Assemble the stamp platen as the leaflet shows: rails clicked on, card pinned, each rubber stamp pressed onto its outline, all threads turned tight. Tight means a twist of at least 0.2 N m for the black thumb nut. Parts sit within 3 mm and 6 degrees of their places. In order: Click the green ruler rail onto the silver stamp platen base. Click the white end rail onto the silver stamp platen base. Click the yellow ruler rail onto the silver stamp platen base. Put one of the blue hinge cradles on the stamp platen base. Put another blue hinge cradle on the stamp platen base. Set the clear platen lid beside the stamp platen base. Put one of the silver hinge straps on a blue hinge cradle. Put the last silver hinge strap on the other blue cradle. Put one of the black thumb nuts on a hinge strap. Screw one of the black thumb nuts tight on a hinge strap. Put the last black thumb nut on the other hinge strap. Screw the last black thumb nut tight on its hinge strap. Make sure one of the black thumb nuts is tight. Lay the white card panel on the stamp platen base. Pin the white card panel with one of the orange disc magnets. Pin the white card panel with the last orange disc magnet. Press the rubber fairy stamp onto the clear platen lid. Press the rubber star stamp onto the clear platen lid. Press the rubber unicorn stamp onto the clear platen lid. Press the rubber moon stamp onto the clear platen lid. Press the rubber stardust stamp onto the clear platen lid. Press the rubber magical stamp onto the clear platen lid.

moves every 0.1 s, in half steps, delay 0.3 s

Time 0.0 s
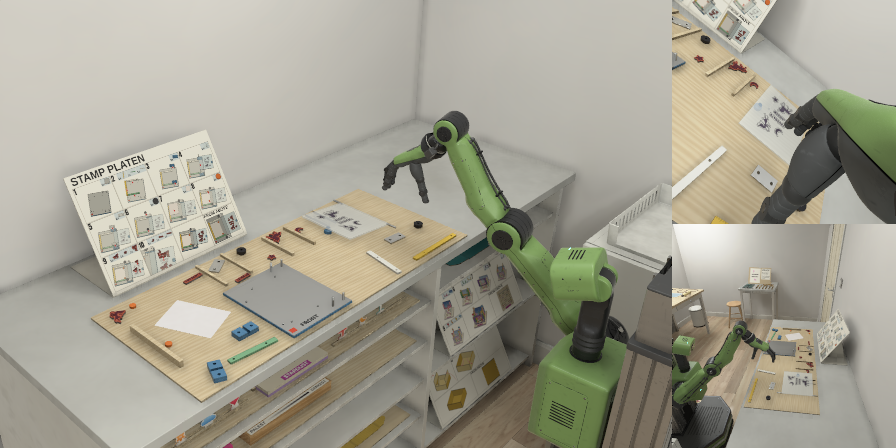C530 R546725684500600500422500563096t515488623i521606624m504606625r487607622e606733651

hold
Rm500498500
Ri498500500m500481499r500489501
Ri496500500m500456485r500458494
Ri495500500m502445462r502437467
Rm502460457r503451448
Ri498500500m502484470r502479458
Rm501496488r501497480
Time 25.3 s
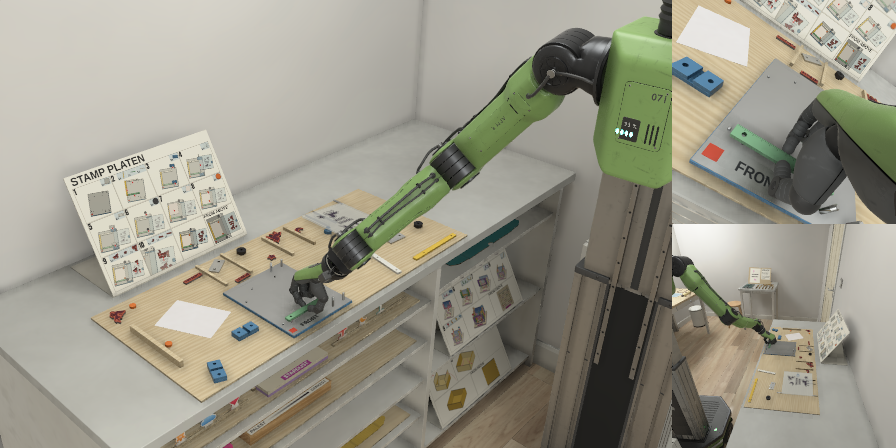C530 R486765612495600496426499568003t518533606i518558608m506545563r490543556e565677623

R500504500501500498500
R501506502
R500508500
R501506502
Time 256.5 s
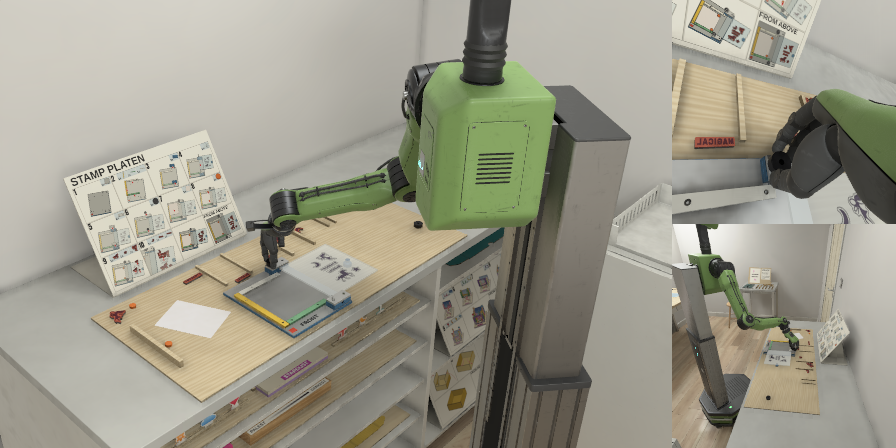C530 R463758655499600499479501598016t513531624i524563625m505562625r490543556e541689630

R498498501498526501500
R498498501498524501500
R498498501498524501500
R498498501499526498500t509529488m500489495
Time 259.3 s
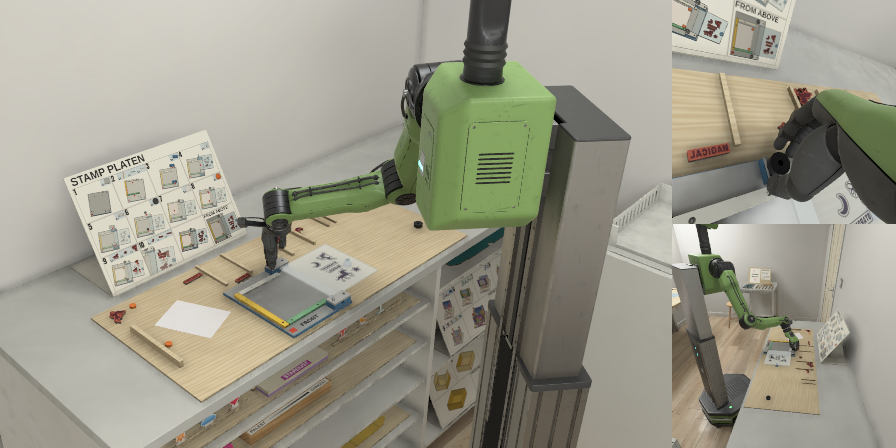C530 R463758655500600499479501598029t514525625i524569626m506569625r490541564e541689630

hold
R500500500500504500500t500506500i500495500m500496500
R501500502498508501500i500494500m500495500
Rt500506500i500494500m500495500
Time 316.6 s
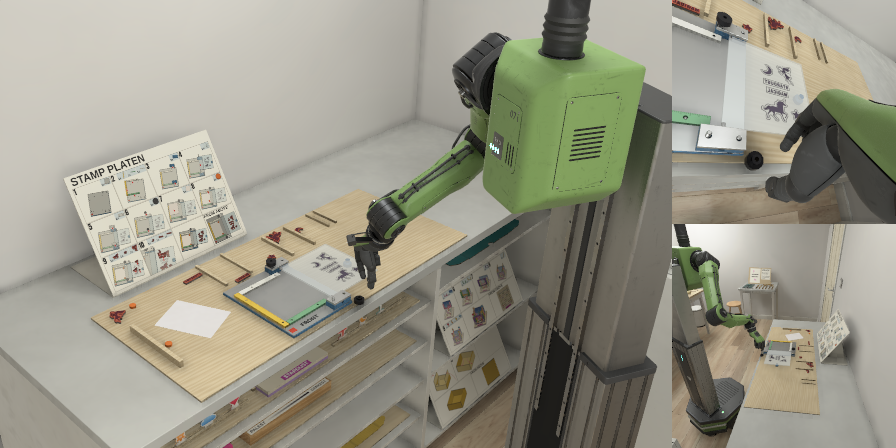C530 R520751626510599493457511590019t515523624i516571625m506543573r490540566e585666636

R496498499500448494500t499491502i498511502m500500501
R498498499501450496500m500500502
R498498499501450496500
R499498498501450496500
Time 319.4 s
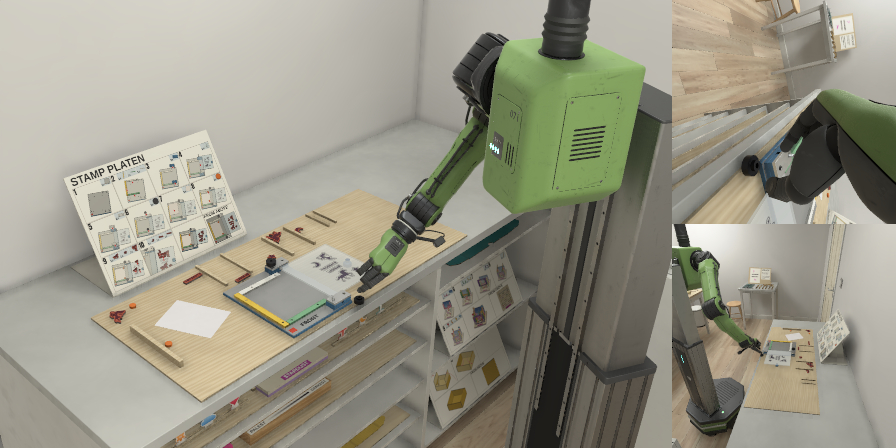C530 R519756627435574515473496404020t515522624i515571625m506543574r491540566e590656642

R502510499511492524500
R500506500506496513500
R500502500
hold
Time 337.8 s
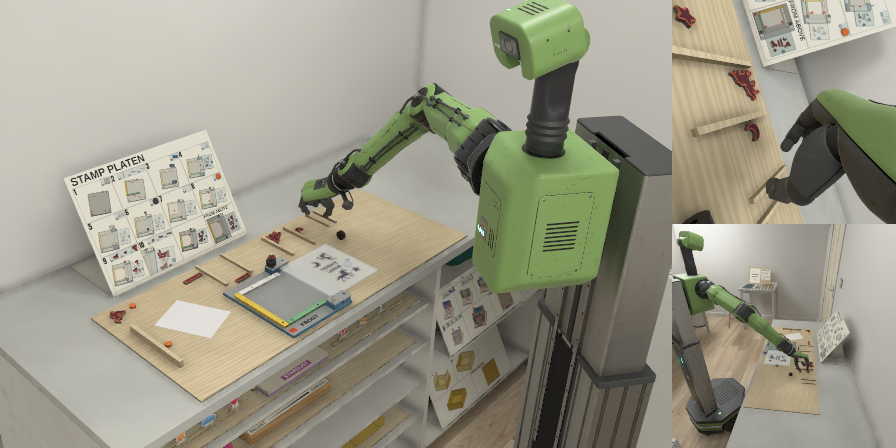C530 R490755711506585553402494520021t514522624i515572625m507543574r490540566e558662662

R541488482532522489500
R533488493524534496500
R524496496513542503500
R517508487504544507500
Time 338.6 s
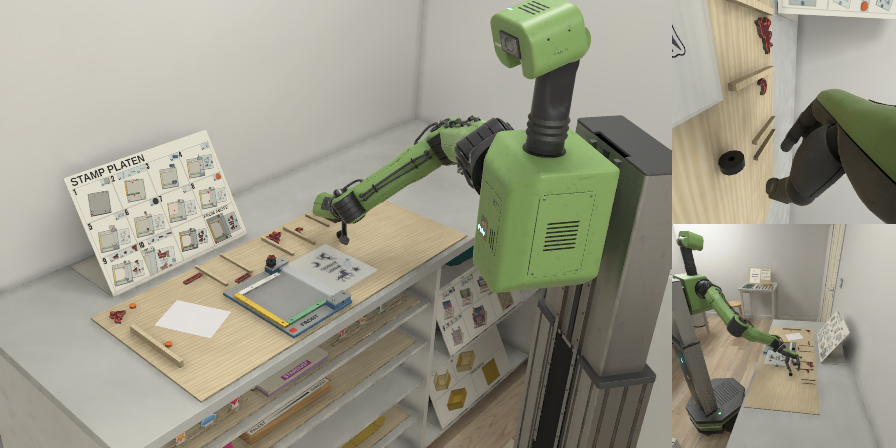C530 R504755704541560569415497553021t514522624i515572625m507543574r490540566e567686656

hold
R500500500500500500500
hold
Ri500501500
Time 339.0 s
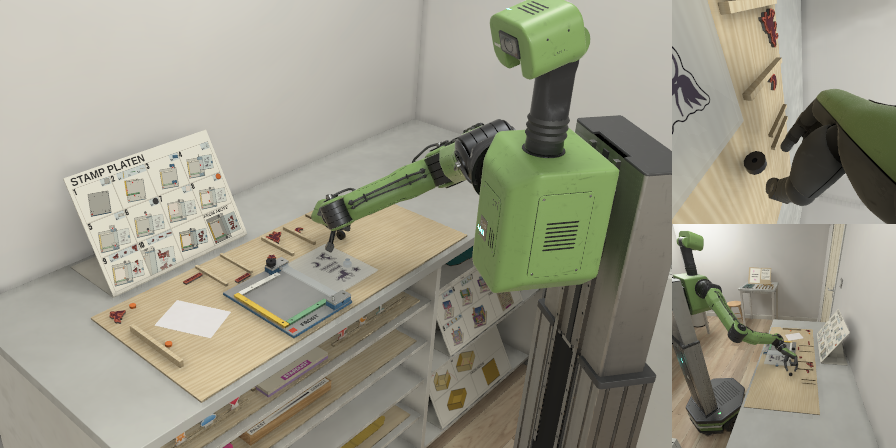C530 R505758699549562561423498563021t514522624i515572625m507543574r490540566e566692653

R500504500t501507499i501493499m500501499
R502510501498500501500t501501500i500499500m500501500
R502514501496500501500t501511498i501489498m500500499r500500499
R505516503t500497501i500502501m500500501r500500501
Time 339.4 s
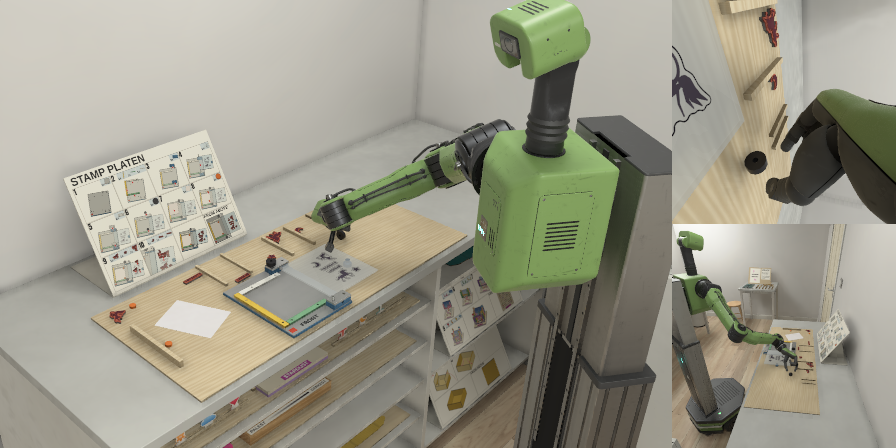C530 R505758699549562561423498564021t514522624i515572625m507543574r490540566e566692653

R505518503496500501500t501507499i501492498m500500499r500500499
R505518503496500501500t499494501i499506501m500500501r500500501
R502514501496500501500
R502512499
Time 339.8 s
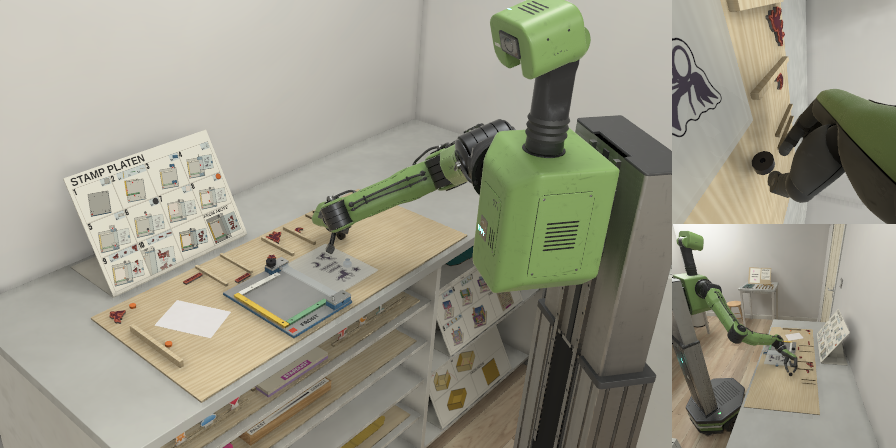C530 R506761700549564559423499564013t515527623i516567625m507543574r490540566e566693652

R500508500499500502500t500498501
R500506500499500502500
hold
hold
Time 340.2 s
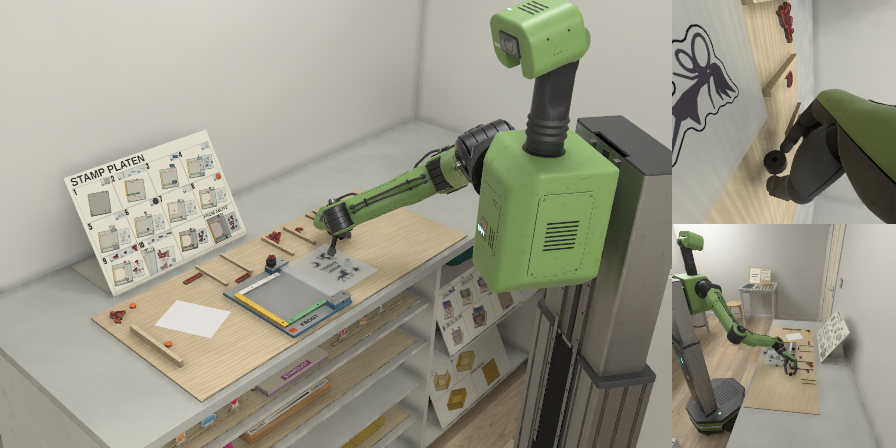C530 R506764700548566558423500564019t515523624i515571625m507543574r490540566e567695651

R500500500
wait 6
Rt500506500i500495500
R502500499
Rt500506500i500495500
Rt500505500i500495500
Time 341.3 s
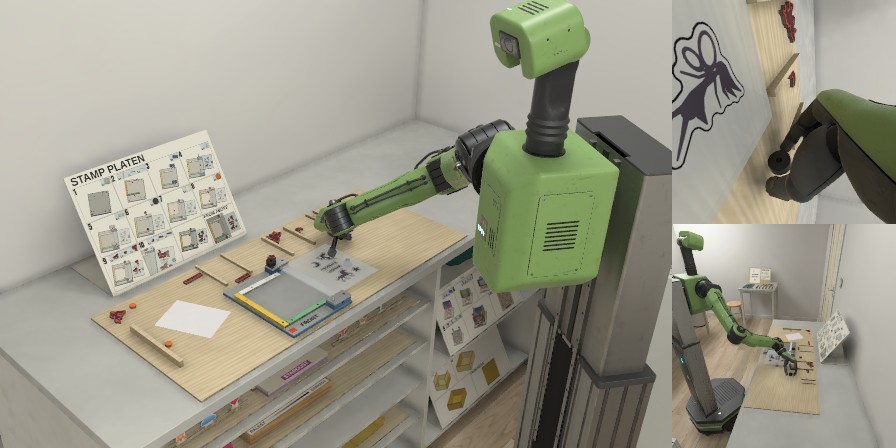C530 R506765700548567557423500564019t515523625i515571625m507543574r490540566e567695651

Rt500501500i500499500
Rt501504499i501495499m500500499r500500499
Rt501509497i502491497m500500497r500500497
Rt501512496i502488496
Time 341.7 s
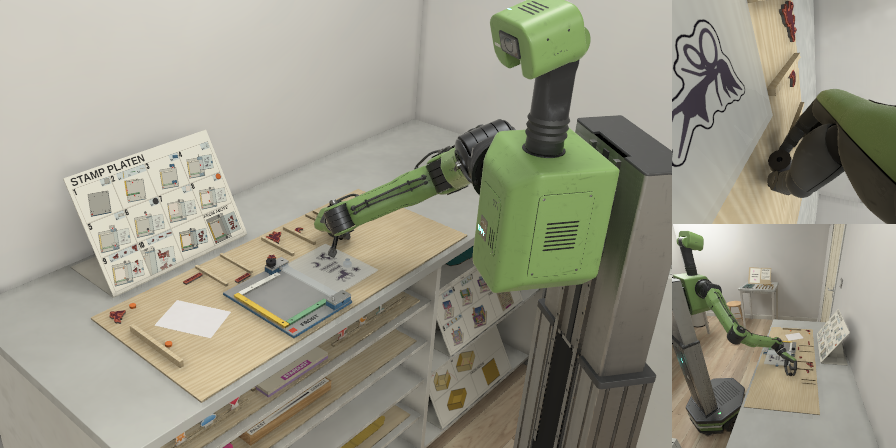C530 R506765700548567557423500564011t515529625i515566626m507543574r490540566e567695651

Ri501489497m500500497r500500497
Rt501512497m500500497r500500497
Rm500500497
Rt501511497i502489497m500500497r500500497
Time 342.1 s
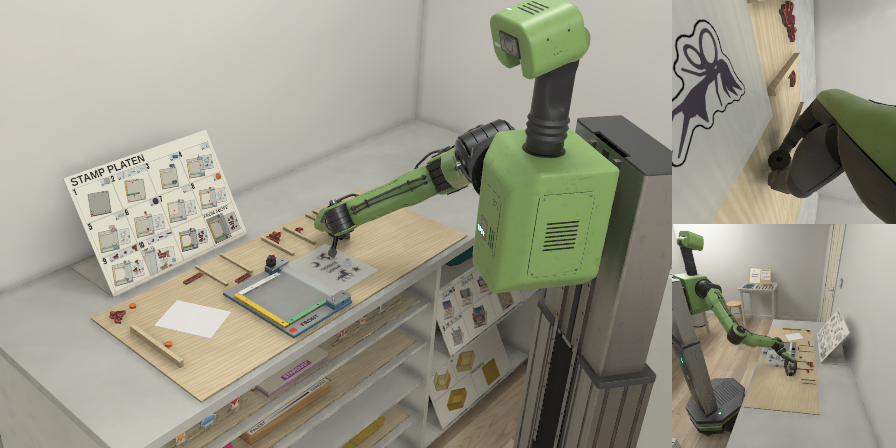C530 R506765700548567557423500564009t515530624i516565625m507544572r490540564e567695651

hold
Rm500500497r500501497
hold
Ri501488497m500500497r500501498
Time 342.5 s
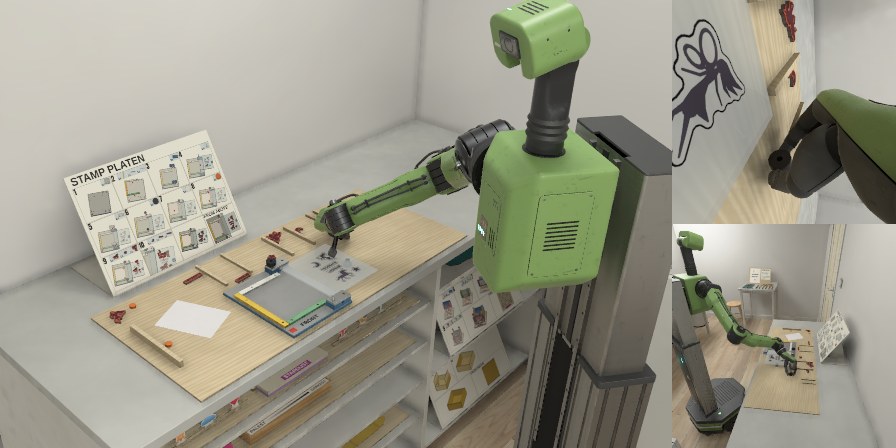C530 R506765700548567557423500564009t515530624i515565625m507544568r490540560e567695651

hold
hold
R499486498504500499500m500501498r500501499
R498470501507498496500
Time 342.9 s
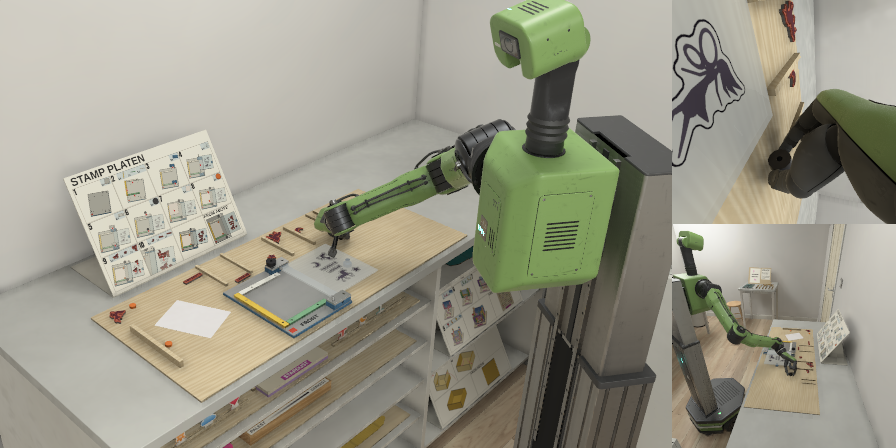C530 R506765700548567557423500564009t515530624i515565625m507544564r490541557e567695651

R496460509510492497500
R497458519512484497500
R493464527510472497500
R489472526505462495500
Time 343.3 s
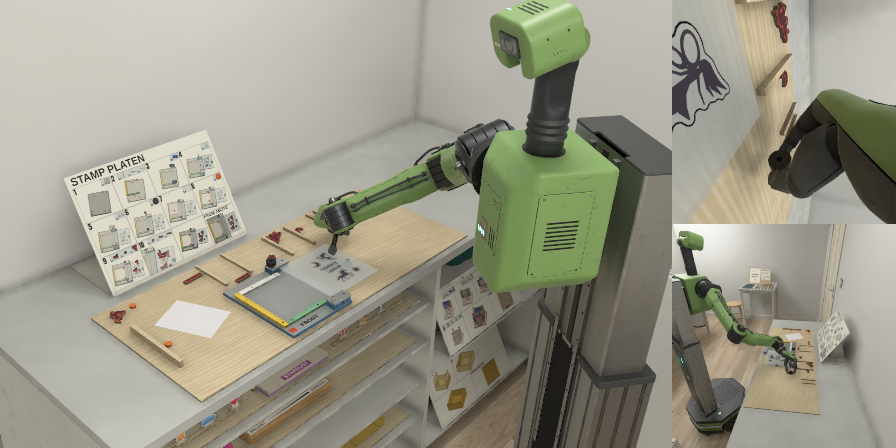C530 R506760701547563562421498562010t515530624i515565625m507545562r490542556e567691653

R485486514498458492500
R480498501492458492500
R471508502481464499500
R461512509471472506500
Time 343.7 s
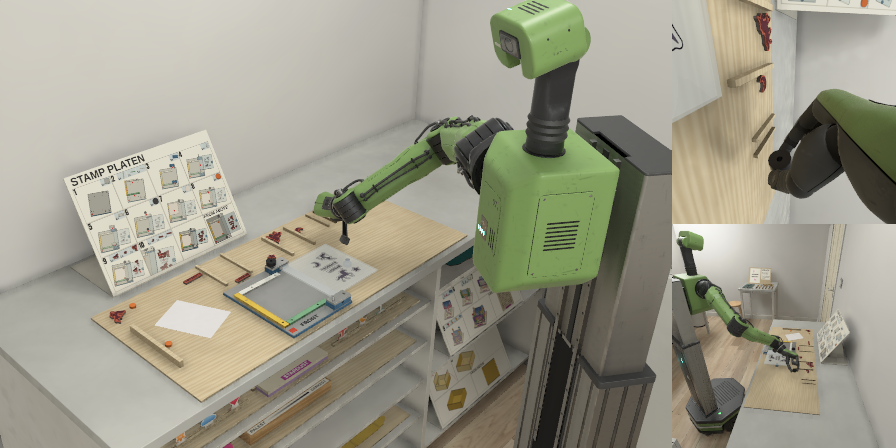C530 R503753706531559575408499539010t515530624i515565625m507545562r490542556e566674660

R458508522464484514500
R463500531460496519500
R471496529458502520500
R479494520458504520500
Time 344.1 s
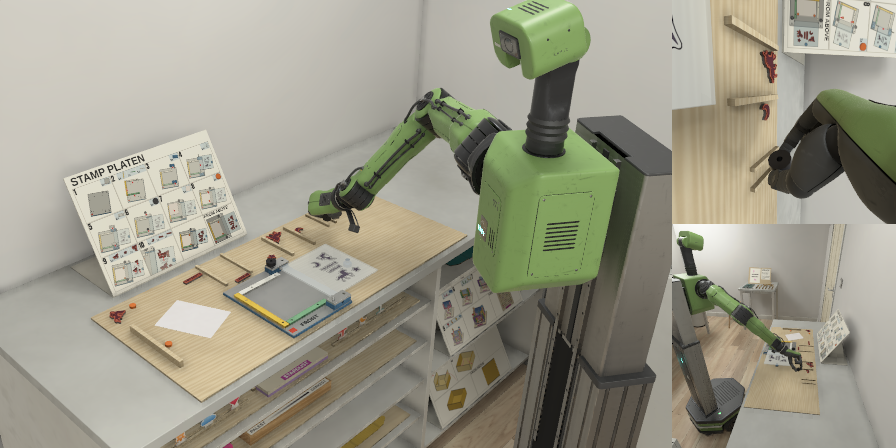C530 R495755708513573567402501518010t515530624i515565625m507545562r490542556e558662662

R491494513459504516500
R502496508458504514500
R511498501458506512500
R517498495457508510500
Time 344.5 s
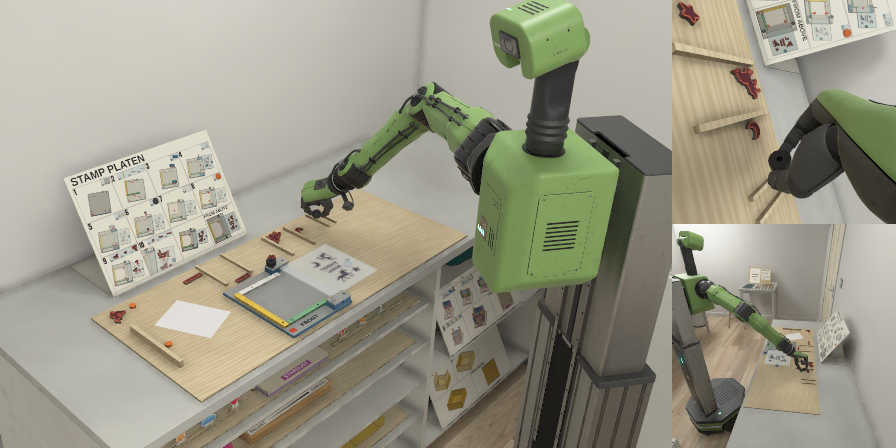C530 R490755712502593537403493522010t515530624i515565625m507545562r490542556e556660662

R525498491457510510500
R528498488457510510500
R530500488458512512500
R530502490460516513500
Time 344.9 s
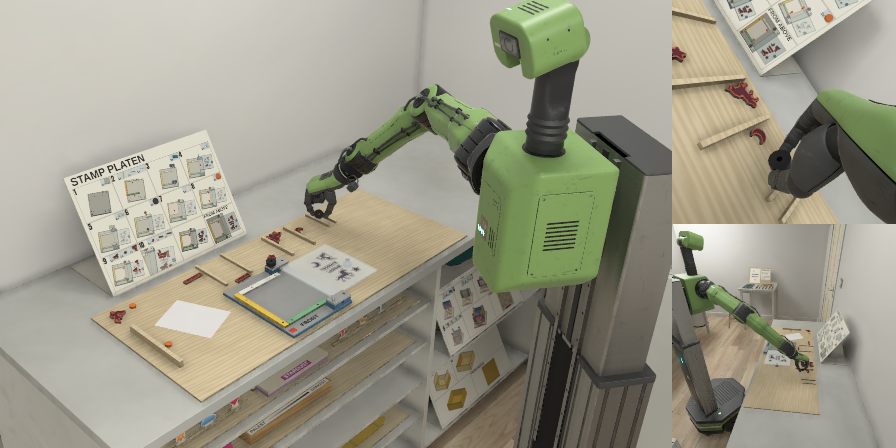C530 R493755711496599510405493530010t515530624i515565625m507545562r490542556e558662662

R530506488461518515500
R529508486463518516500
R528512482463518516500
R525514478464518518500
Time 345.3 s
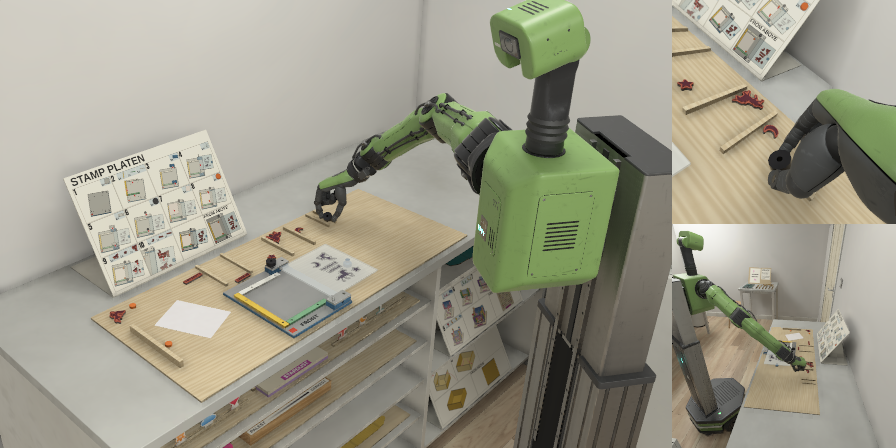C530 R499756707485597480409495542010t515530624i515565625m507545562r490542556e564668662

R522516475464516518500
R521518471465514516500
R516516475472512512500
R511512480480508510500
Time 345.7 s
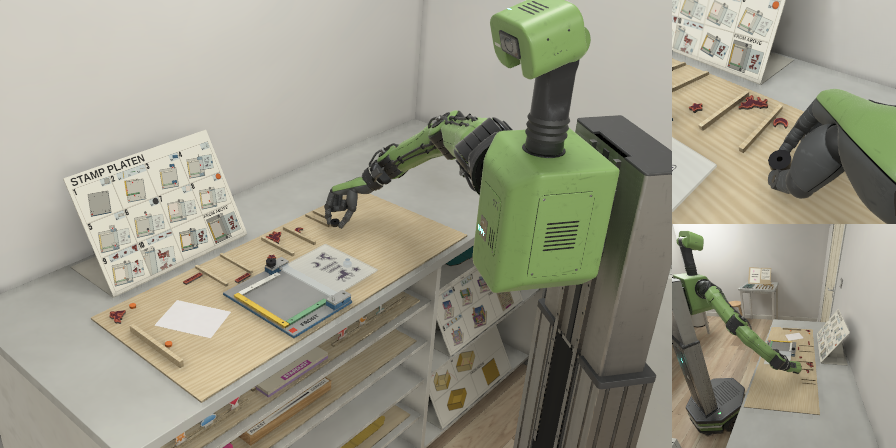C530 R504758702469585458416497555010t515530624i515565625m507545562r490542556e569679659

R505506488489504505500
hold
hold
hold
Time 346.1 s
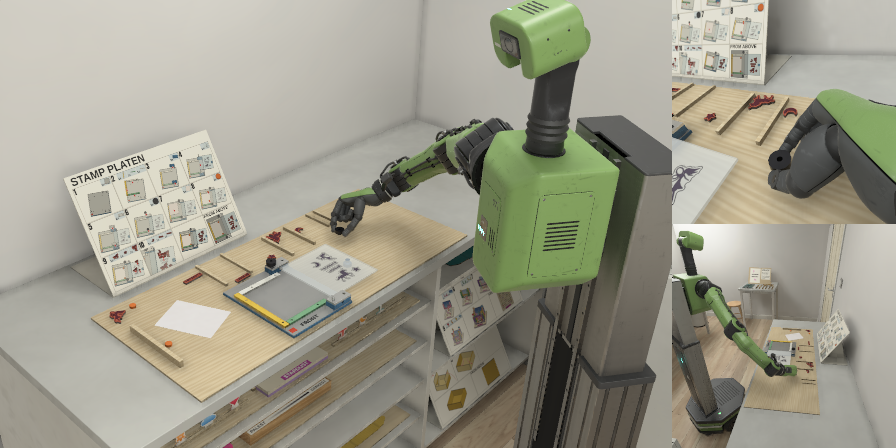C530 R506761697460575447420500560010t515530624i515565625m507545562r490542556e571685657

R500504500500502500500
R500508500500504500500
R502512499500506500500
R502512499500506500500
R502512499500506500500
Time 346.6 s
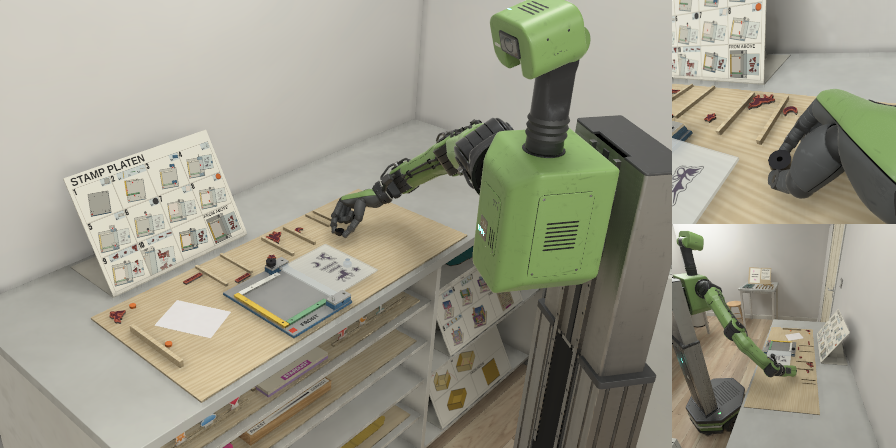C530 R506761697459575447421500561010t515530624i515565625m507545562r490542556e571685656

R500512500500506500500
R500512500500506500500
R500508500
R502506499500502500500
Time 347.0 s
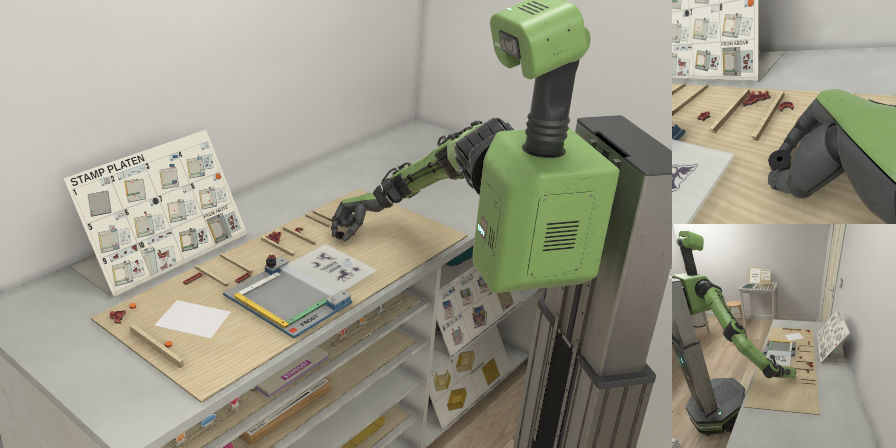C530 R506764697457575449424501565010t515530624i515565625m507545562r490542556e572687655

hold
R500502500t500510497r500501499
hold
R500502500500500500500
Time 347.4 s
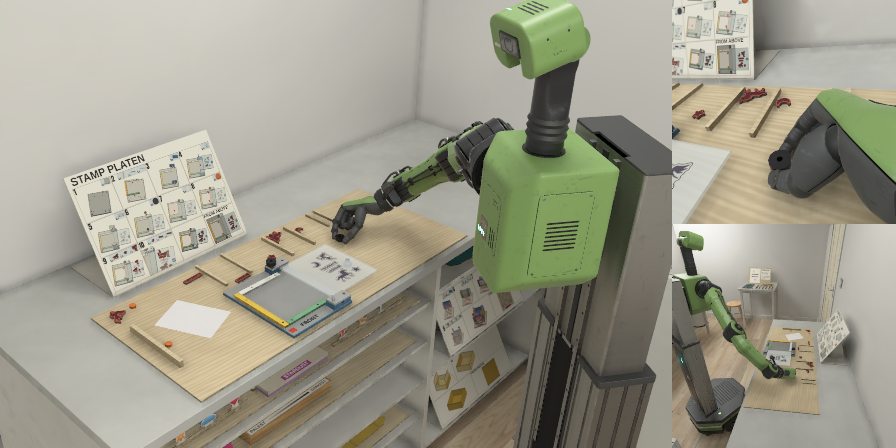C530 R506766697456575450425501566010t515530624i515565625m507545562r490543556e572688655

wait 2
Rt500505499i501494499
Rt500500501i500499500
Rt500498500i500502500
Rt500497500i500503500
Rt500496500i500504500
Rt499494500i500506500m500499503r500499503
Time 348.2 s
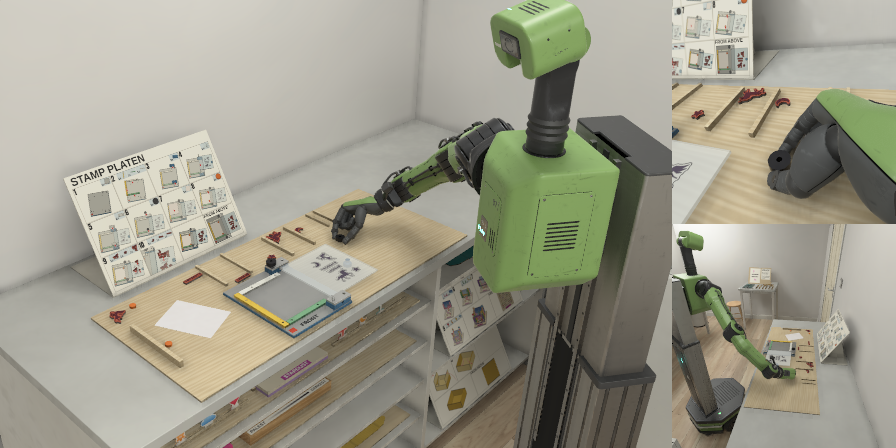C530 R506766697456575450425500567011t516529625i515566626m507545562r490543555e572688655

Rt499493500i500507500m500499507r500499505
Ri499506500m500498507r500499505
Rt498495500i499505500m499500506r500499505
Rt498496500m499500505r500499505
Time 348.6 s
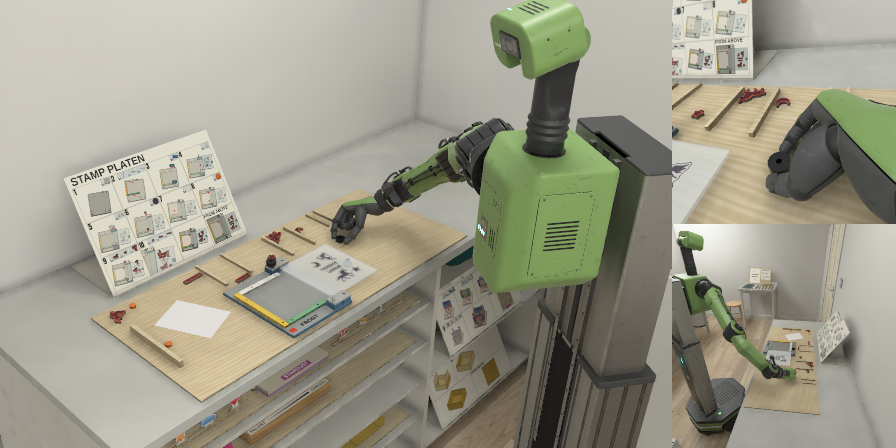C530 R506766697456575450425500567018t516524624i516570625m507544566r490542558e572688655

Rr500499504
Rt499502500i500499500r500499503
R500494500498498501500t500512498i501489498m500501499r500499500
R499482502496494501500t502523495i503478495m500500497r500500497
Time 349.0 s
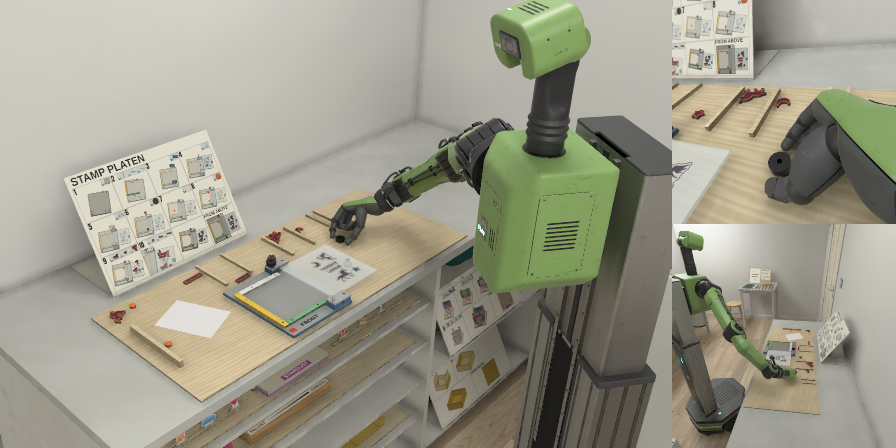C530 R506766697456575450425500566022t515521624i515574625m506543573r490541564e572688655

R499470502497492503500t503527492i504474492m500500497
R498466501497492503500t500491502i499507502m500500502r500500502
R499474498496494501500t500489502i498509502m500500502
Rt499488501i497510501m500500502
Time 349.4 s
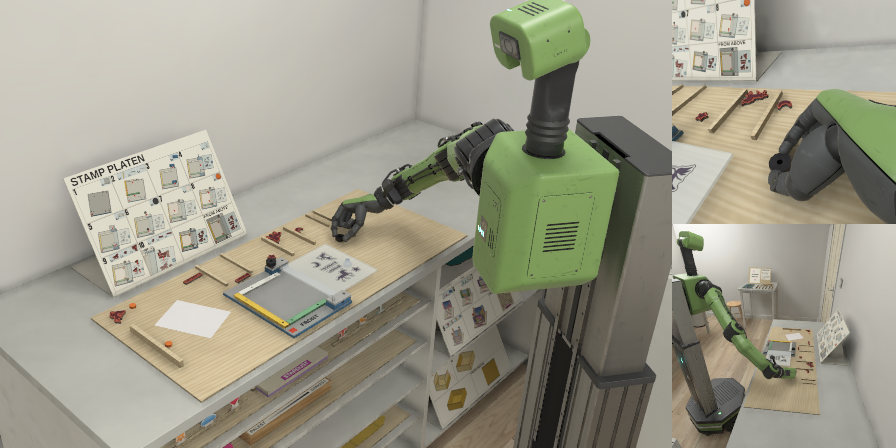C530 R506762698457573447423501564008t516530623i517565624m506543571r490541563e571687656

R500496500t500495500i499504500m500500502
Rt500501500i500499500
hold
R500478500495496505500
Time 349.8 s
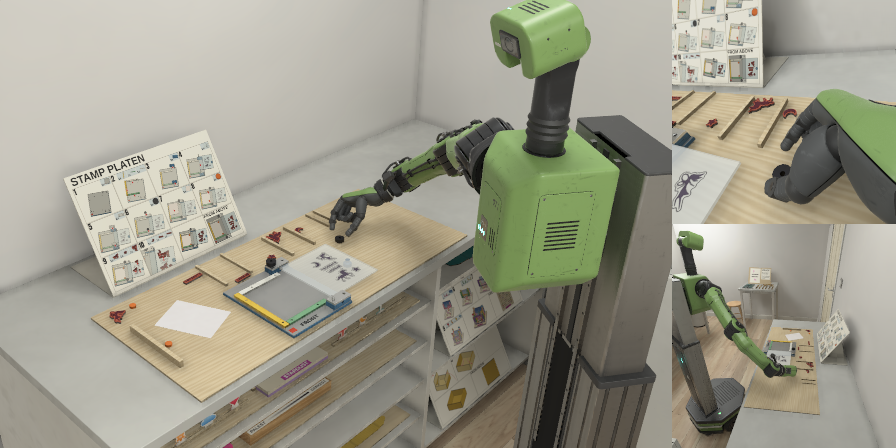C530 R506759698458572445421502562024t515519624i515574626m506543573r490540566e571685656

R501438502487488512500
R501430502485488513500
R502462499491494507500
R501490498497498503500
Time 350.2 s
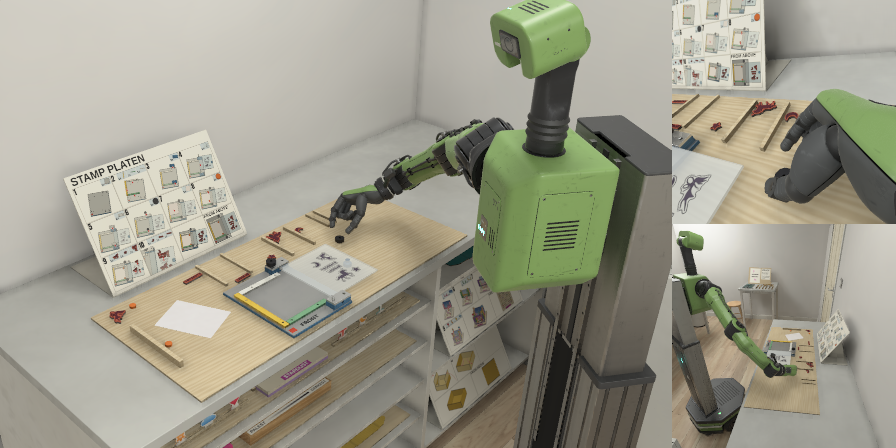C530 R506753698457568440419501559021t515522625i515573626m506543574r490540566e569684657

hold
hold
Rt500499500i500501500
Rt499492501i501509501m499501511
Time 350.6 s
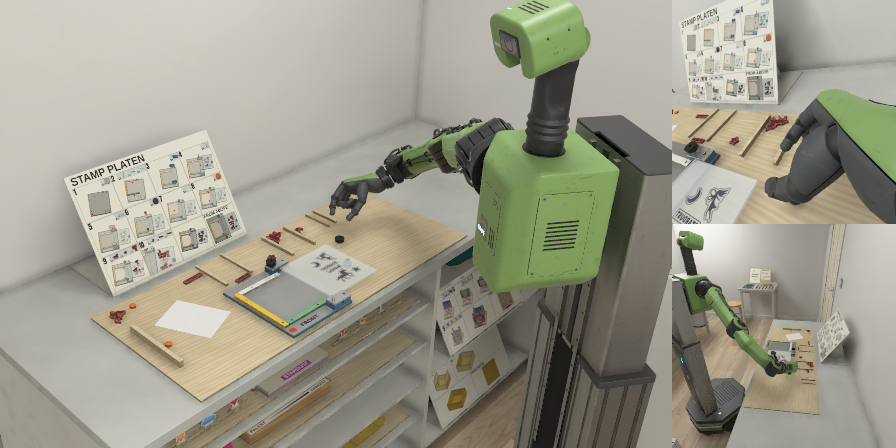C530 R506748698457564436417500556021t515522625i515573626m506543574r490540566e568684657

Rt499480501i503521501m499514534
Rt500472499i507528499m498544547
Rt501475497i504520498m501558536
Ri505512497m501543515
Rm502524502
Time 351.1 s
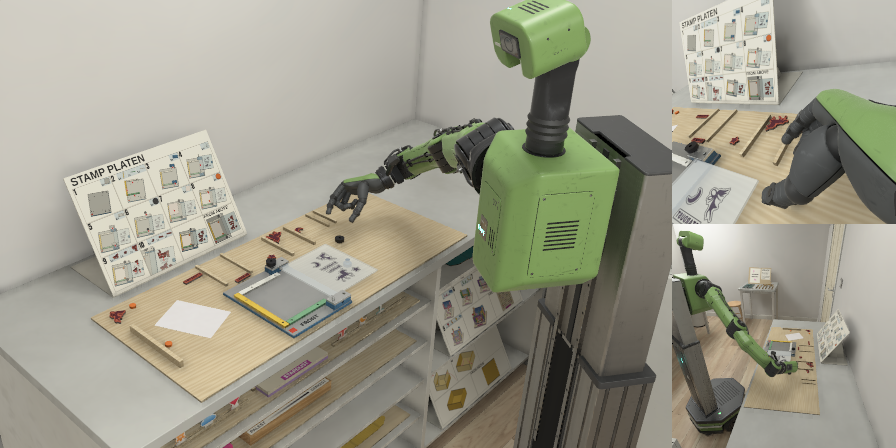C530 R506748698457564436417500556071t515498625i520599626m505570619r490540566e568684657

hold
Ri501503499
hold
R500494500
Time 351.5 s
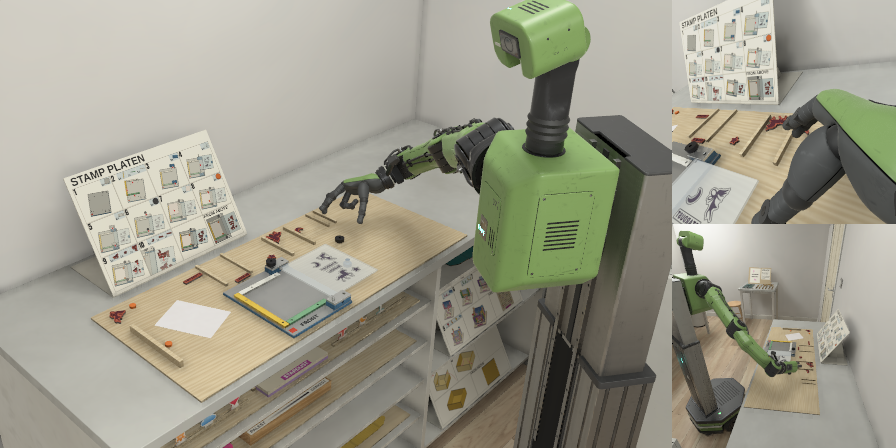C530 R506748698457564436417500556096t515488623i523603625m506605626r490540566e568684657

R500482500e500484500
R500470500e500470500
R499458498e500460500
R501450498e498456501
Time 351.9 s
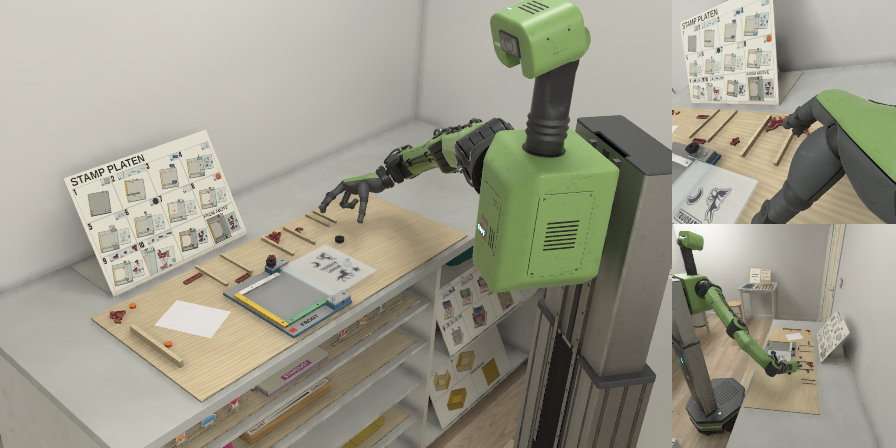C530 R506745698457564436417500556096t515488623i524604625m507606626r490540566e568682657

R499444498e498452501
R499448498e498454501
R501454498e500456500
R501454498e500456500
